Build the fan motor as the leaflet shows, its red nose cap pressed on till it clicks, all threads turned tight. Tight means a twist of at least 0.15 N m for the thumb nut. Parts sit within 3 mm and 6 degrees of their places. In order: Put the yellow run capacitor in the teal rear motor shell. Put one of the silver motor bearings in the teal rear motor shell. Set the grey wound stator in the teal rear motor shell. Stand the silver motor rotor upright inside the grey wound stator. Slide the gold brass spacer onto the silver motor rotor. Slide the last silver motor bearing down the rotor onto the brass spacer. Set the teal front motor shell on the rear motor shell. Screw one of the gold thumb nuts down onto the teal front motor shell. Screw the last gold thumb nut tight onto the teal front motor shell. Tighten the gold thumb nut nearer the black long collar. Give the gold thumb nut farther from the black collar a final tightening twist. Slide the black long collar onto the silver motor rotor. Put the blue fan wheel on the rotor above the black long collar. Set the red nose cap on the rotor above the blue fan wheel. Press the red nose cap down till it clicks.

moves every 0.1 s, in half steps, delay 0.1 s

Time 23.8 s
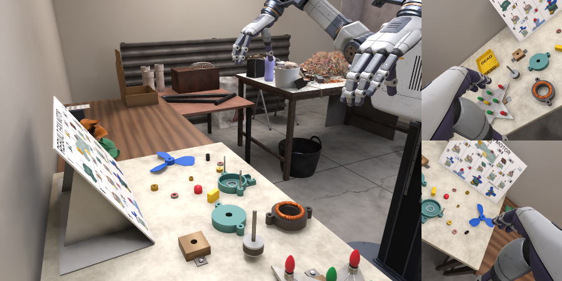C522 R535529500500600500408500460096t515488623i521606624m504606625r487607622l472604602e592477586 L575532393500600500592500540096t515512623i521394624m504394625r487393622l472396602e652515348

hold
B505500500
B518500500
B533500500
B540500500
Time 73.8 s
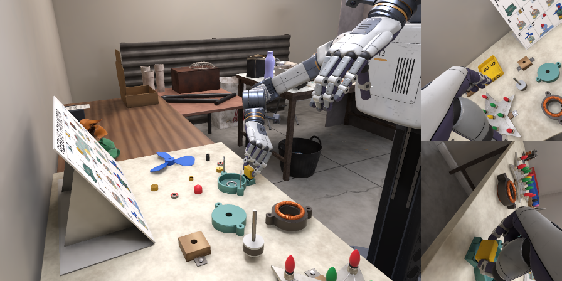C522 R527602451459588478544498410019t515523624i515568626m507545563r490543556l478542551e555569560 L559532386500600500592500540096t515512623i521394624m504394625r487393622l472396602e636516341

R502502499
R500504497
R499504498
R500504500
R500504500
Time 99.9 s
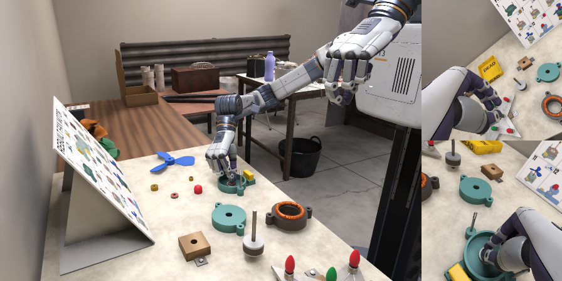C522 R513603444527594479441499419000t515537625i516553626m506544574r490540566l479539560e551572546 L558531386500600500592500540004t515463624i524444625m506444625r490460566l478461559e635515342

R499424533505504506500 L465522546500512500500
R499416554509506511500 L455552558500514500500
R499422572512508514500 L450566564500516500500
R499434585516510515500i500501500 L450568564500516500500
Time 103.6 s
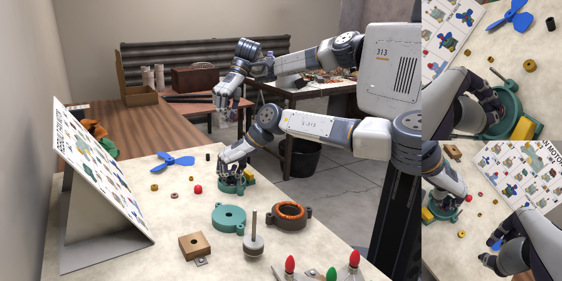C522 R513571484499600500428499431003t515533625i516560626m506544575r490540566l479539560e555551575 L513606444497600501599503489000t513463624i523447624m506449623r490460563l479460557e594552380

Rt500491501i500512502m499501508 Lr500500497l500500498
Rt500475502i500527502m498512532 Lr500500497l500500498
Rt500463500i503536500m498539547 Lr500500497l500500498
Rt500465497i507532497m500553539
Rm502544516 Lr500499497l500499498
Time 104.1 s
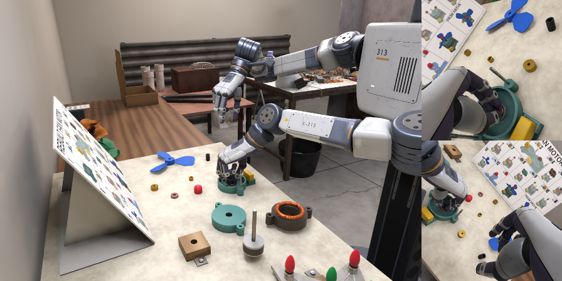C522 R513571484499600500428499431047t515510627i516587628m504556609r490540566l479539560e555551575 L513606444497600501599503489000t513463624i523447624m506449623r490460560l479460554e594552380

Ri505508498m502528502
hold
Lr500499499l500499498
Lt503487496i500502500m500501500
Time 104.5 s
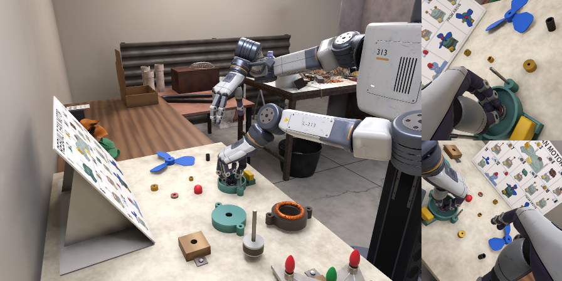C522 R513571484499600500428499431096t515489623i523605624m506605626r490540566l479539560e555551575 L513606444497600501599503489000t513463624i523447624m506449623r490459557l478459552e594552380

Lt503486496r500499499
Lt503486495r500499499
Lt503487496r500498499
Lt503489496i500501500m500499500
Rt500502501i500497501m500498500 L503550497t503490497
L502536499t503491497
R492496494500498497500i500498501m500498500 L502524499t503488496
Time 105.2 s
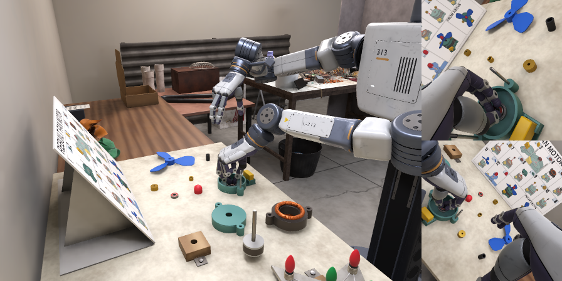C522 R513571484499600500428499431096t515489623i524606624m506606625r490540566l479539560e555551575 L513606444497600501599503489000t513463624i523447623m506449623r490457556l478458550e594552380

R498482486499494498500 L499510498t503485495i500503499m500502499
R508480469500484500500 L499490498t503487496i500502500m500501500r500501501l500500501e494484500
R518498450500472500500 L499466498t502495498i500497501m500496501r500502503l501502502e493472495
R525512437500464500500 L503436492t500508502i501493502m500492502r500503508l501503505
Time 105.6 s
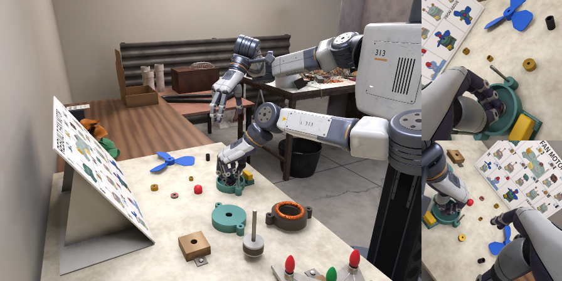C522 R513568481500600500432500427096t515490624i524603625m506604625r490540566l479539560e553551573 L513606444500600500599500489000t515457622i523448623m506448623r490457556l478458551e594551380

R526520432500462500500 L510416478t500511502i501492501m500491502r500501505l501502508
R528520431500460500500 L520414459500498500500r500501503
R528520431500462500500 L529430438500494500500r500500502l500500503
R528522431500462500500 L534450420500492500500l500500501e541472438
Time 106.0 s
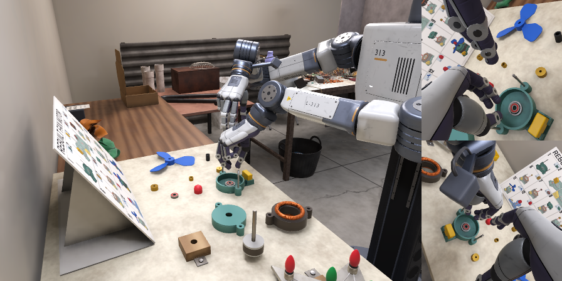C522 R518571467500600500455500411096t515490624i524603625m506604625r490540566l479539560e548555562 L515590440499600500599501489012t515466624i524439625m506439625r490459562l479461558e595543374

R527522430500462500500 L539466411499494498500r500500502e552478434
R528520431500462500500 L541472407500494497500r500500502e560478432
R526520432500462500500 L541476407502494499500
R526520432500462500500 L541476407500494500500
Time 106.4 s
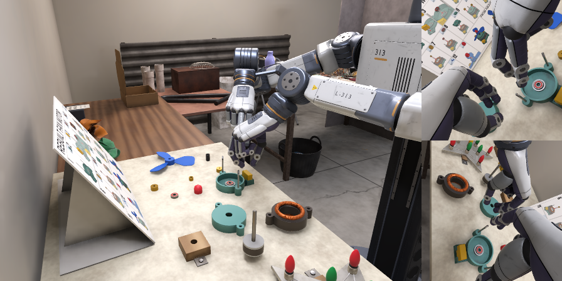C522 R524576452500600500482500402096t515490624i524603625m506604625r490540566l479539560e544558550 L523581421500600500600500495014t515468624i524439625m506438625r490460565l479461559e606538360

R526520432498462501500 L541476409500494500500
R526520432498462501500 L542476408500494500500
R528522431500462500500 L544476407499494498500
R528522431500462500500 L541476407499494498500e574480460
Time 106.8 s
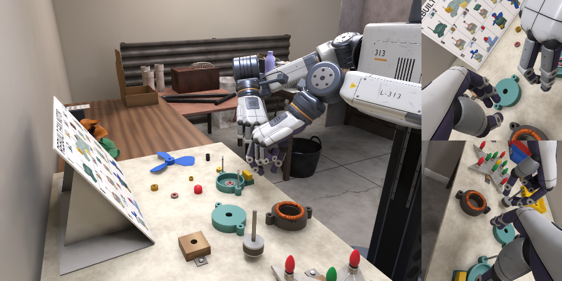C522 R530580438500600500511500401096t515490624i524603625m506604625r490540566l479539560e542561535 L531576401499600500600501499014t515468624i524439625m506438625r490460565l479461559e621536348

R528520431500460500500 L540474405500494500500
R526520432500462500500 L541474407502494499500
R528520434500462500500 L542476408502494499500
R528520431500462500500 L534490420500494500500
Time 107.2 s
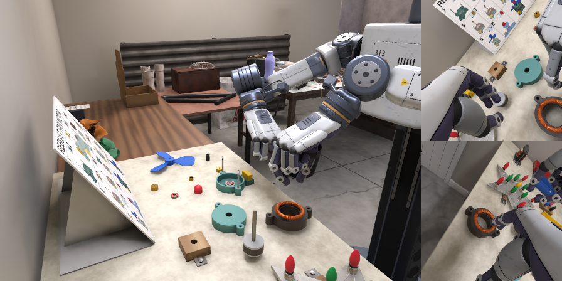C522 R536584423500600500538500408096t515490624i524603625m506604625r490540566l479539560e541561519 L540570381500600500600500503014t515468624i524439625m506438625r490460565l479461559e637532341

R528520431500462500500 L524514445
R526522435500462500500 L512526471
R523524438498462501500
R518532450498470501500 L500504500
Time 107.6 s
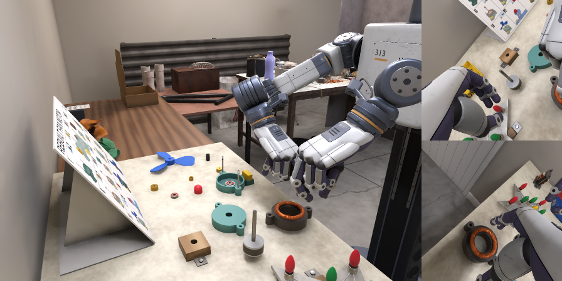C522 R542589408500600501563500422096t515490624i524603625m506604625r490540566l479539560e544560501 L546571369499600500600501506014t515468624i524439625m506438625r490460565l479461559e647533338

R514544470500484500500
R505540488500494500500
R502520496
hold
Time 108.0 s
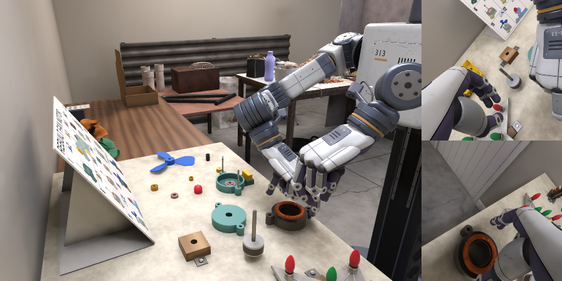C522 R544596401500600501574500433096t515490624i524603625m506604625r490540566l479539560e548560491 L546572368500600500600500506014t515468624i524439625m506438625r490460565l479461559e647533338

R500500500
hold
R498510501
R500530503e501508504
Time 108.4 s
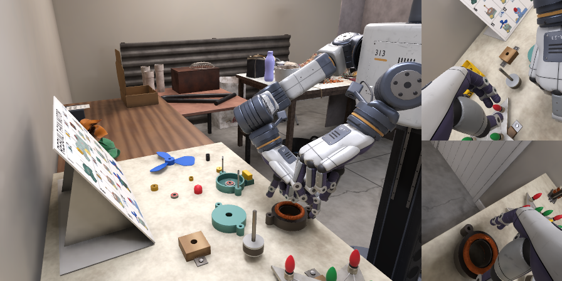C522 R545597401500600500574500433096t515490624i524603625m506604625r490540566l479539560e548560491 L546572369500600500600500506014t515468624i524439625m506438625r490460565l479461559e647533338

R500542503
R500538503500498500500
R501528502
hold
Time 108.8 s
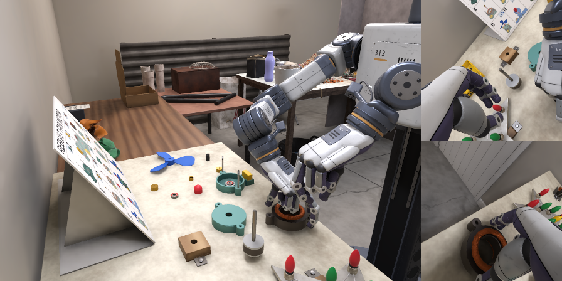C522 R545605401500600500574500433096t515490624i524603625m506604625r490540566l479539560e549563491 L546572369500600500600500506014t515468624i524439625m506438625r490460565l479461559e647533338

hold
hold
Rt500506501i500497500m500495500
Ri500497500
Rt500505500m500495500
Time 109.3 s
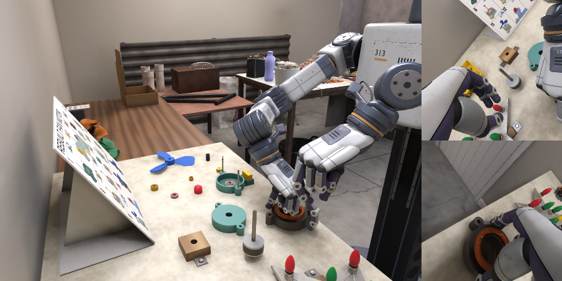C522 R545606401500600500574500433095t515492624i524601626m506603625r490540566l479539560e549563491 L546572369500600500600500506014t515468624i524439625m506438625r490460565l479461559e647533338

Rt500503500i500505499m500495500
Rt500503500m500495500
Rt500504500m500495500
Rt500504500m500495500
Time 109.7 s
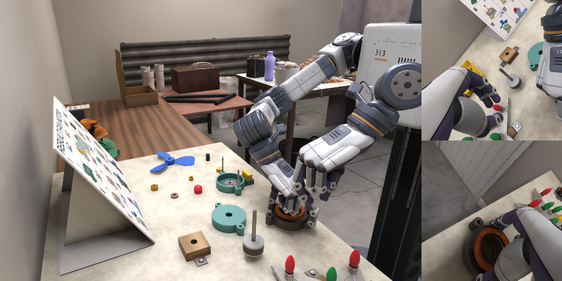C522 R545606401500600500574500433085t515498625i523600626m506596625r490540566l479539560e549563491 L546572369500600500600500506014t515468624i524439625m506438625r490460565l479461559e647533338

Rt500501500m501500500
Rt501517501i500493502m500491500r500501499l500500499
Rt502537497i499483503m500482498r500500497l500500497
Rt503552491i499476503m499474496l501500497
Rt503551490m499474495r500500497
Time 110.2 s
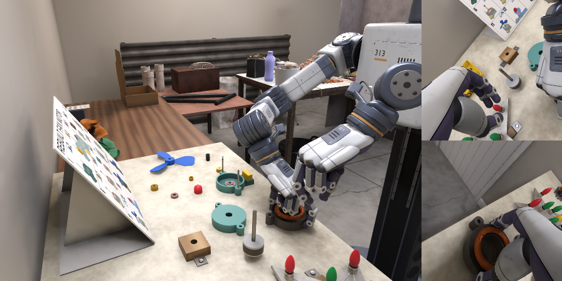C522 R544606402500600500574500433077t515503625i523595627m506594625r490540564l479539557e549563491 L546572369500600500600500506014t515468624i524439625m506438625r490460565l479461559e647533338

Rt503551489m499472495r500500497l501501497
hold
Rr500500497l500500498
Rr500500497l500500498
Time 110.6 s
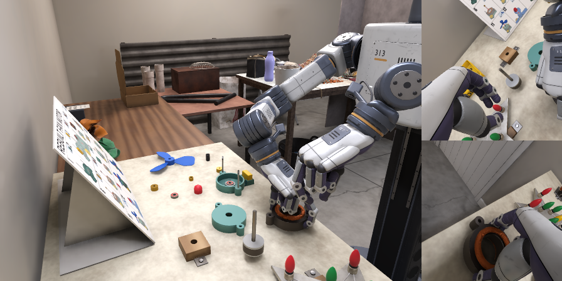C522 R545606402500600500574500433076t515503625i524595627m505594625r491540561l479540555e549563491 L546572369500600500600500506014t515468624i524439625m506438625r490460565l479461559e647533338

hold
R500488500r499501498l500501498
R500464500
R497434503
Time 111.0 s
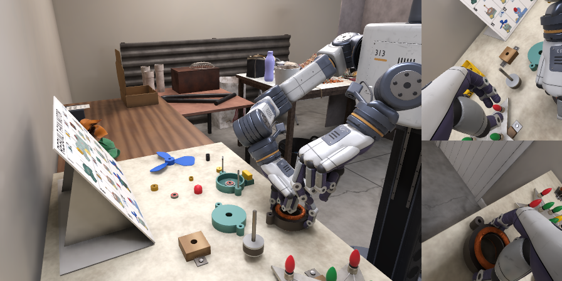C522 R545605402500600501574501433076t516504625i524595627m505594625r490540558l479540552e549563491 L546572369500600500600500506014t515468624i524439625m506438625r490460565l479461559e647533338

R492410509m501471495r500501499l500501499
R487410519500506500500
R484434524500516500500
R481458527499524498500r500501499
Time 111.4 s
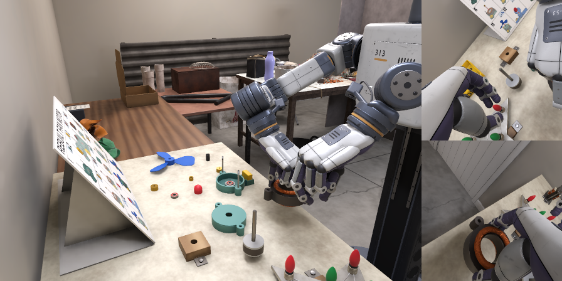C522 R542588404500600500572500431076t516504625i524595627m505594626r490541557l478542551e546557493 L546572369500600500600500506014t515468624i524439625m506438625r490460565l479461559e647533338

R479474528499532498500e483500551
R479482531500536500500e485502556
R478486535500536500500e487506556
R474488538500536500500e490508556
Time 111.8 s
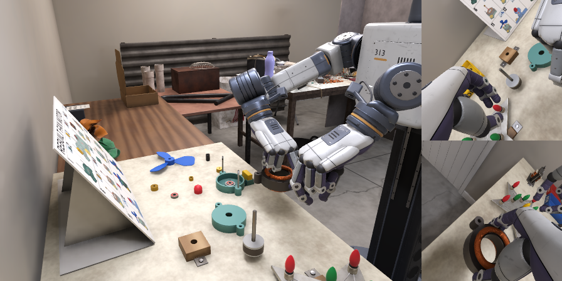C522 R538584410500600500554500416076t516504625i524595627m505594626r490542556l478542551e542557503 L546572369500600500600500506014t515468624i524439625m506438625r490460565l479461559e647533338

R470490539498536501500e491508558
R470492539498536501500e493506556
R471494540500536500500e496506554
R471492540500536500500e499504554
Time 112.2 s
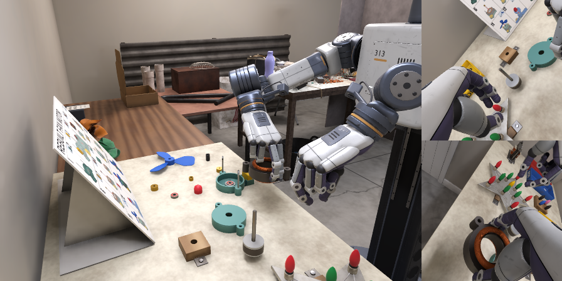C522 R532583419500600499529499404076t516504625i524595627m505594626r490542556l478542551e541559515 L546572369500600500600500506014t515468624i524439625m506438625r490460565l479461559e647533338

R470494542500536500500e499502551
R470494542500536500500e501502550
R471494540500536500500e502502546
R471492540500536500500e502500546
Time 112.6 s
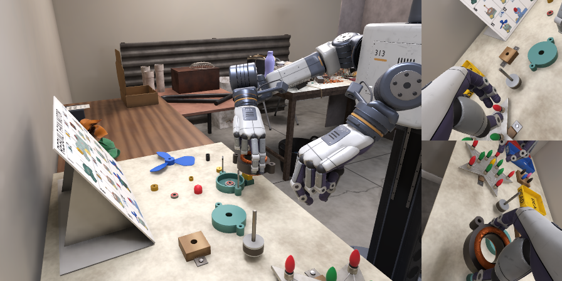C522 R525582428500600499502499400076t516504625i524595627m505594626r490542556l478542551e541560526 L546572369500600500600500506014t515468624i524439625m506438625r490460565l479461559e647533338

R471492540500536500500e504500544
R470492542500536500500e504498541
R471492540500536500500e504498539
R471496540500536500500e504498536
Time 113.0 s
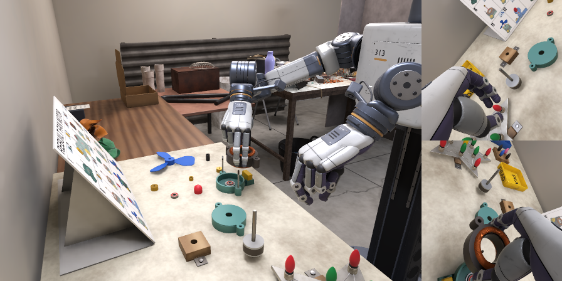C522 R519582436500600499476499403076t516504625i524595627m505594626r490542556l478542551e541560535 L546572369500600500600500506014t515468624i524439625m506438625r490460565l479461559e647533338

R474498538500536500500
R479508531500530500500t501550489i497481502m501470495r500501500
R486524520500518500500
R494526511
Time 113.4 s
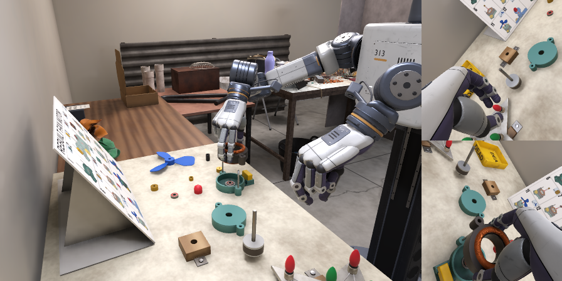C522 R514584444500600499453499412076t515504625i524595627m506594626r490543556l478542551e543561542 L546572369500600500600500506014t515468624i524439625m506438625r490460565l479461559e647533338

R498512504
hold
hold
hold
hold
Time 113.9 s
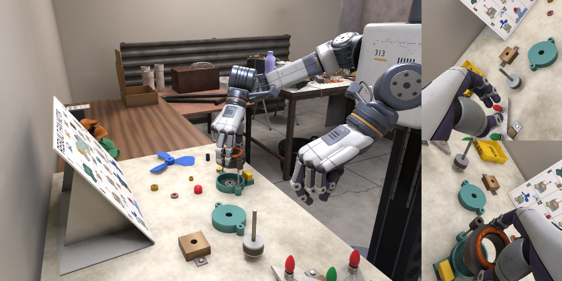C522 R513587445500600499452499412076t514504625i524596627m506595626r490543556l478542551e544562543 L546572369500600500600500506014t515468624i524439625m506438625r490460565l479461559e647533338

R500496500498502501500
R500498500498506501500t504549489i497480501m501470494
R500502503497508500500
R501504502499506498500
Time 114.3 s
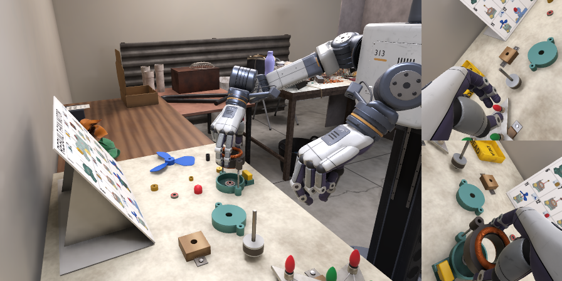C522 R513587445500600498450498413075t514504625i524594627m506594626r490543556l478542551e544563543 L546572369500600500600500506014t515468624i524439625m506438625r490460565l479461559e647533338

R501506502
R500506500
R500506500
hold
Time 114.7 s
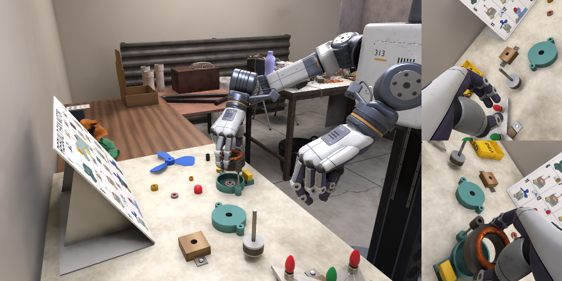C522 R512590445500600498448498414075t515504625i524594627m506595626r490543556l478542551e545564544 L546572369500600500600500506014t515468624i524439625m506438625r490460565l479461559e647533338

R503496500
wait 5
R503494500
hold
Rt504550489i497482502
hold
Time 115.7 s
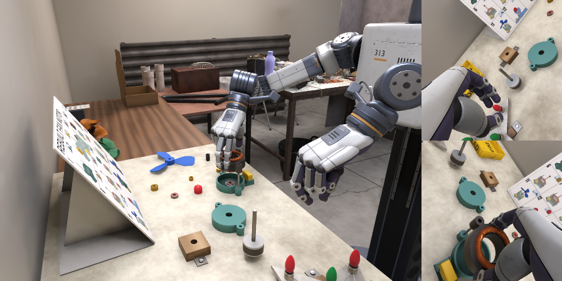C522 R513590445500600498448498414075t515504625i524594627m506595626r490543556l478542551e545564544 L546572369500600500600500506014t515468624i524439625m506438625r490460565l479461559e647533338

hold
R500512500
R500530500
R502544499
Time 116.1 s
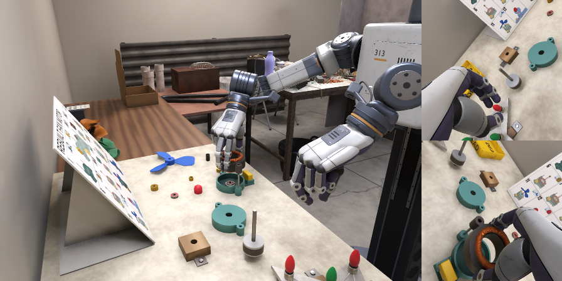C522 R513591445500600498448498414076t515504625i524595627m506595626r490543556l478542551e545564544 L546572369500600500600500506014t515468624i524439625m506438625r490460565l479461559e647533338

R500544500
R501534502
R501520502
R500506500
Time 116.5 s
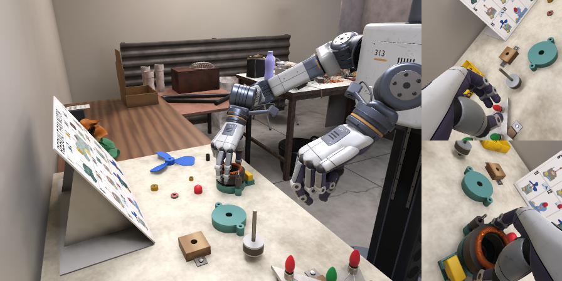C522 R513601445501600498448499414076t516504625i524595627m506595626r490543556l478542551e548568545 L546572369500600500600500506014t515468624i524439625m506438625r490460565l479461559e647533338

hold
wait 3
R501500502
R501504502
R501504502
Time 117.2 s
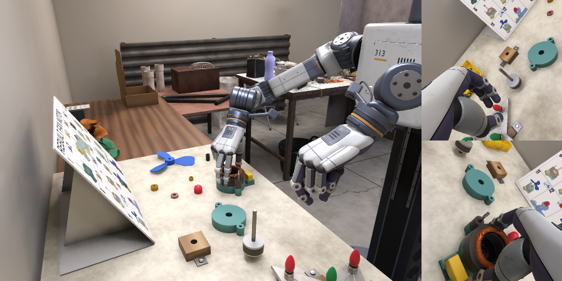C522 R513602445500600498448499414076t516504625i524595627m506595626r490543556l478542551e548569545 L546572369500600500600500506014t515468624i524439625m506438625r490460565l479461559e647533338

hold
L500500500
hold
R500496500500500500500
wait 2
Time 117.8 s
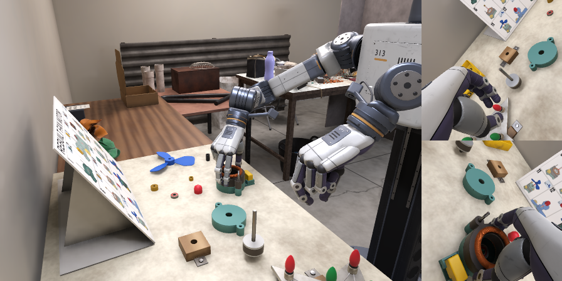C522 R513602445501600499448500414076t516504625i524595627m506595626r490543556l478542551e548569544 L546572369500600500600500506014t515468624i524439625m506438625r490460565l479461559e647533338

hold
R500496500500500500500
hold
hold
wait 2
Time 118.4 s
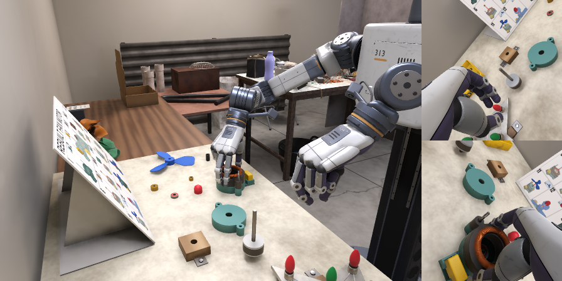C522 R513602445501600499448500414076t516504625i524595627m506595626r490543556l478542551e548569544 L546572369500600500600500506014t515468624i524439625m506438625r490460565l479461559e647533338

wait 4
R500500500t501529497i498490501m500483498 L487482503497500500500t500504500i500496500m500496500
R500496500t500503500i500499500m500498500 L470470508492500499500
R501482502497500500500t500498500i500502500m500502500 L438480517483502499500
R501462507t500496500i500503499m501504500 L413504522475504498500
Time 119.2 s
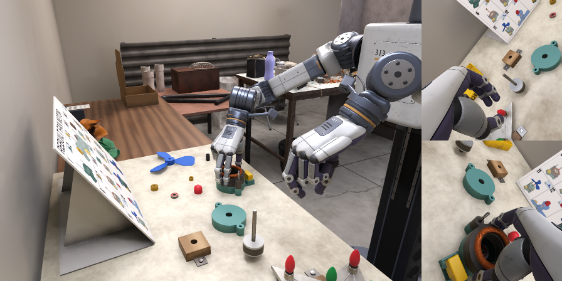C522 R513602445501600499448500414078t516503625i524596627m506596626r490543556l478542551e548569544 L541568369500600496600500506021t515471624i524435625m506435625r490460565l479461559e643532339

R496448532498504501500t500489499i500504499m500508500r500499502l500499501 L402516527470504499500
R494442558501510502500t500488499i500506499m500508500 L406524523470504499500
R493442575500514500500i500506499m500505500r500498506l500498505 L435534516479504500500
R494446582502514499500i500502499r500499504l500499504 L468542509e469508519
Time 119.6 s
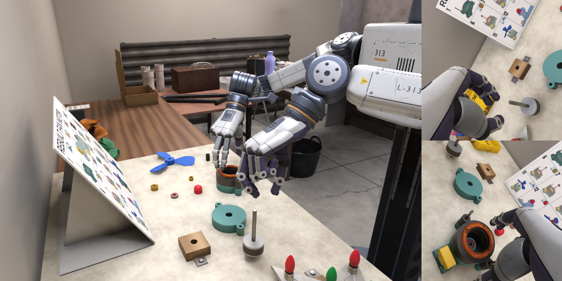C522 R512590453499600498444498417096t515490624i524602625m506604626r490542558l478541552e547565549 L522572374501597476600500502022t515471624i524435625m506434625r490460565l479461559e622532347

R494450582502512499500i500501500 L490532501e495508504
R493450580502512499500r500500502l501500502
R491450584502514499500 L500502500
R491450587503514500500r500500502l500500502
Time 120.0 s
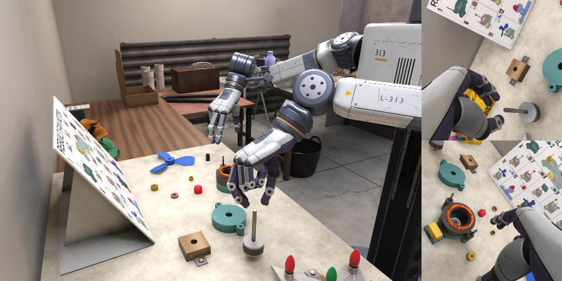C522 R510579471500600499436499423096t516489623i524604625m506605626r490541563l478540557e550558563 L519577374500597474600500502022t515471624i524435625m506434625r490460565l479461559e618533350

R491452584503514500500r500500502l500500502
R491456579502514499500
R493482559502510499500r500500502
R496510538r500499501
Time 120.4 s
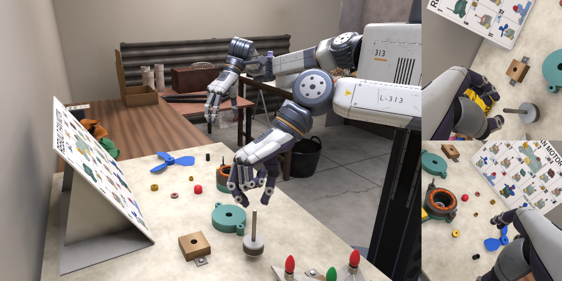C522 R508569488500600499429499430096t516489623i524604625m506605626r490541565l478539559e556550576 L519577374500597474600500502022t515471624i524435625m506434625r490460565l479461559e618533350

R497516518500502500500l500500501
hold
hold
hold
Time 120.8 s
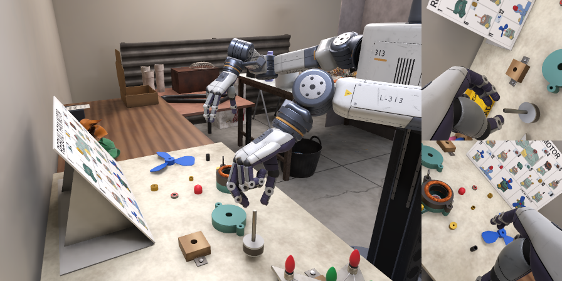C522 R508572492500600500428500431096t516489623i524604625m506605626r490540566l478539560e559548581 L519577374500597474600500502022t515471624i524435625m506434625r490460565l479461559e618533350

hold
hold
R499502498
hold
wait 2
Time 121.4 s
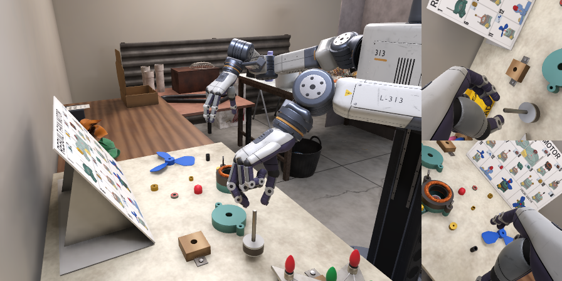C522 R508572491500600500428500431096t516489623i524604625m506605626r490540566l478539560e559548580 L519577374500597474600500502022t515471624i524435625m506434625r490460565l479461559e618533350

L500504503484500500500
L500506506470500499500
L499506508462500499500
L499508508462498499500
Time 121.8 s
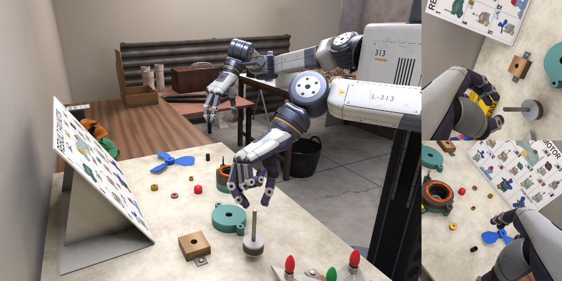C522 R508572491500600500428500431096t516489623i524604625m506605626r490540566l478539560e559548580 L519578374501592461600500502022t515471624i524435625m506434625r490460565l479461559e616533351

L499510508462498499500
R500500500 L500510506460500500500
L500510506460500500500
L500510506462500499500e471496525
